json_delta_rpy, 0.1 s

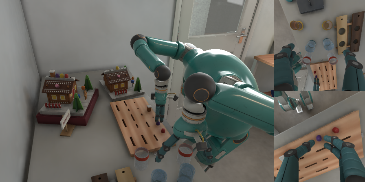R 341 115 42, 2 9 -100, 22 97 9, 23, tips 0 -21 146, 12 20 146, -12 20 147. L 377 492 194, 1 0 -100, 100 -7 1, 126, tips 0 75 145, 12 -74 147, -12 -74 147. Base. Camera 589 865 652, -15 -85 -51, -99 16 3

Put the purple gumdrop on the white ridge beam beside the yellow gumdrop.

{"right": {"position": {"x": 0.0, "y": -0.5, "z": -6.5}}}
